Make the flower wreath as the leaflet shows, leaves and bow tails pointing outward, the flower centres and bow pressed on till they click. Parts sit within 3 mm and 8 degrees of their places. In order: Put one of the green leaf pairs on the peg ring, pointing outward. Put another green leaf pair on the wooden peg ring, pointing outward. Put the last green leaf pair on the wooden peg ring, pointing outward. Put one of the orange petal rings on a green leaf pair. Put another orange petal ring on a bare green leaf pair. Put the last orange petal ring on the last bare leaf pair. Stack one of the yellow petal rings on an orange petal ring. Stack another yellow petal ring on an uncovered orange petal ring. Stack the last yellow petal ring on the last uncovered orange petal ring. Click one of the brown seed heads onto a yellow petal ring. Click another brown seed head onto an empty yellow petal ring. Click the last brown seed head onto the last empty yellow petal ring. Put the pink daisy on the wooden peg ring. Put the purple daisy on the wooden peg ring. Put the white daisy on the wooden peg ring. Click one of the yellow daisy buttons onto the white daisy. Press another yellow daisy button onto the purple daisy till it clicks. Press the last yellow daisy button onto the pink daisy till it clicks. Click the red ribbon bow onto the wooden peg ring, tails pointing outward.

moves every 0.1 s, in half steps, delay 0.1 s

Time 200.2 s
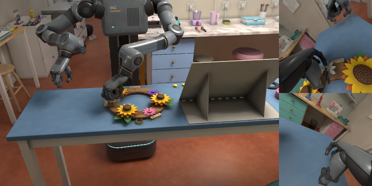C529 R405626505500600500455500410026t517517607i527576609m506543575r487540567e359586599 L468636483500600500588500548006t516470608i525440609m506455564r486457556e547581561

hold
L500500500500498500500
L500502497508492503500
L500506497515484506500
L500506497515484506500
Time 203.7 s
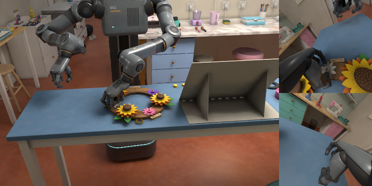C529 R405626505500600500455500410026t517517607i527576609m506543575r487540567e359586599 L468642482495599511582498557015t518476608i526432609m506456574r487460566e543583561

L524472515499510502500
L547470527497518500500
L571480538497524500500e576496522
L584488548496528502500i500501500
L589496551496528502500t500499500
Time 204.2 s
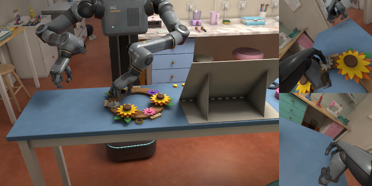C529 R405626505500600500455500410026t517517607i527576609m506543575r487540567e359586599 L480635489496600509589499545015t517476608i526432609m506456575r487460566e555582564

L589498551497528500500
L589500551497530500500
L592502551497530500500
L590502550500530500500
L589502551500530500500
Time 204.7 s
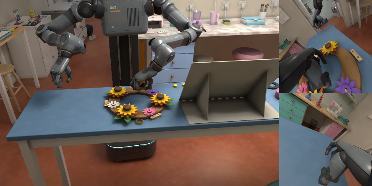C529 R405626505500600500455500410026t517517607i527576609m506543575r487540567e359586599 L504635503497600505598502520014t518475608i526433609m506456575r487460566e575583576

L589502551497528500500e551484543
L589500551497528500500
L590500550498530499500
L590502550498530499500
L589502551498530499500
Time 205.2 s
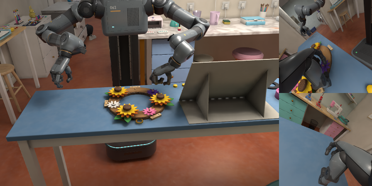C529 R405626505500600500455500410026t517517607i527576609m506543575r487540567e359586599 L529635517498600503600502492014t518475608i526433609m506456575r487460566e589579588

L589502551498530499500
L589504551498528499500
L587506550498528499500e527474538
L579512544498526499500
L567516537498522499500
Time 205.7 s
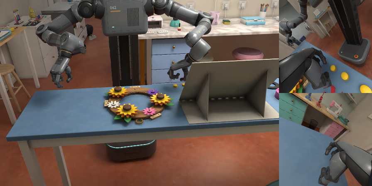C529 R405626505500600500455500410026t517517607i527576609m506543575r487540567e359586599 L553636530499600500594501466014t518475608i526433609m506456575r487460566e597574601

L544518525501516498500
L523518512501510498500
L508512503
hold
L500500500
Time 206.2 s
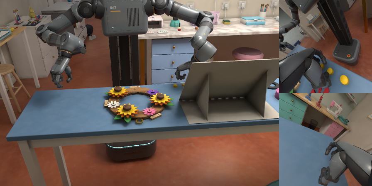C529 R405626505500600500455500410026t517517607i527576609m506543575r487540567e359586599 L561640535500600500590500456014t518475608i526433609m506456575r487460566e599573604

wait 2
L500508500
L498516499
L497522500
L499524502
L500522500
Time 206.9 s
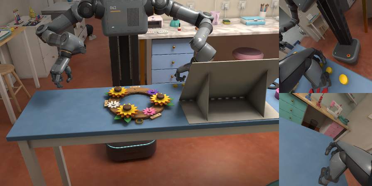C529 R405626505500600500455500410026t517517607i527576609m506543575r487540567e359586599 L560644535500600500590500456014t518475608i526433609m506456575r487460566e598575604

L501518498
L500514500
L500510500
hold
hold
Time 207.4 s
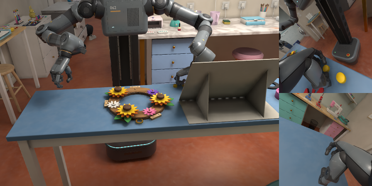C529 R405626505500600500455500410026t517517607i527576609m506543575r487540567e359586599 L561648535500600500590500456014t518475608i526433609m506456575r487460566e598576603

Lt500498500i500503500
Lt500496500i500505500
Lt500496500i500505500
Lt500497500i500505500
Lt500500499i500502499m500500499
Lt501497498i500504497m500500497r500500498
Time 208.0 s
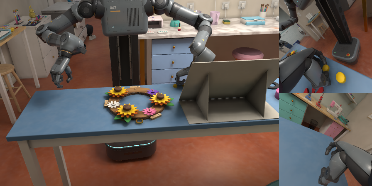C529 R405626505500600500455500410026t517517607i527576609m506543575r487540567e359586599 L561648535500600500590500456009t517472608i525437610m506456575r487460566e598576603

Lt501494497i500506496r500500497
Li500505498m500500497r500500497
Lt501493498i500506498m500500497r500500497
Lm500500497r500500497
Li500507497m500500497r500500497
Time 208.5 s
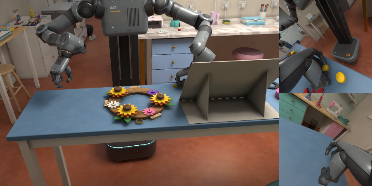C529 R405626505500600500455500410026t517517607i527576609m506543575r487540567e359586599 L561648535500600500590500456008t517472607i525438609m506456570r487460562e598576603

L500498500m500500497r500500497
L500490500
L499476502m500500497r500499497
L491454496500492500500
L477436488500484500500
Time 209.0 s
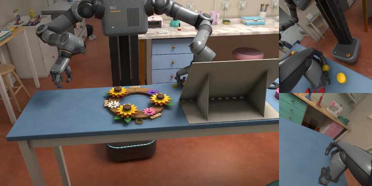C529 R405626505500600500455500410026t517517607i527576609m506543575r487540567e359586599 L560644535500600500590500457008t517472607i525438609m506456566r487459558e599574604

L454438475500480500500m500499498r500499499e502478487
L430448460500478500500
L414468451500476500500
L408482449499476502500
L408492449500476503500
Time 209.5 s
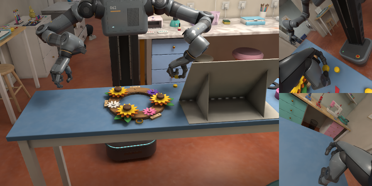C529 R405626505500600500455500410026t517517607i527576609m506543575r487540567e359586599 L543631525501600500597499477009t517472607i525438609m506455564r487458557e596574596

L408498449500476500500
L407500448500476500500
L405498447499476502500
L407498448497478500500
L407500448497478500500e453506450
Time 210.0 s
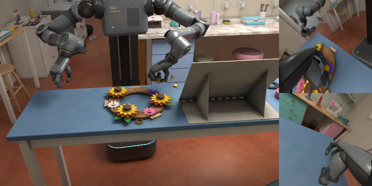C529 R405626505500600500455500410026t517517607i527576609m506543575r487540567e359586599 L518630510500600501600500499008t517472607i525438609m506455564r487458557e584579582

L408500449499476502500
L408498449499476502500
L407500448497476500500
L407502448498476499500
L407502448498476499500
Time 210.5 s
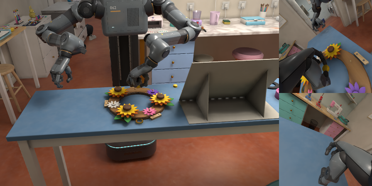C529 R405626505500600500455500410026t517517607i527576609m506543575r487540567e359586599 L492630496500600501598500521008t517472607i525438609m506455564r487458557e567580568

L408504449497476500500
L417510453497478500500
L432514461497482500500
L456518475497486500500
L480520487497492500500
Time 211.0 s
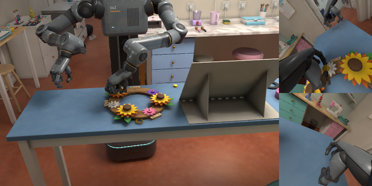C529 R405626505500600500455500410026t517517607i527576609m506543575r487540567e359586599 L471631484500600501592500538008t517472607i525438609m506455564r487458557e550580561

L494514495
L500506497500498500500
hold
hold
L500506500
